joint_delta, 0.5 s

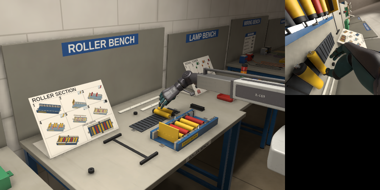R joints 11 84 215 47 -69 -127, 822 -14 86, 55 2 -83, -5 100 0, 37, tips 15 22 122, 23 73 123, 7 73 123, -9 31 78, -19 32 71. Torso joints 694. Base. Camera -115 1110 704, 66 -66 -35, -70 -71 1

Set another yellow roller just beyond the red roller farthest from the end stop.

R499492515502506494499t500500500i500501500m500500500r500500500l501500500 B500500500
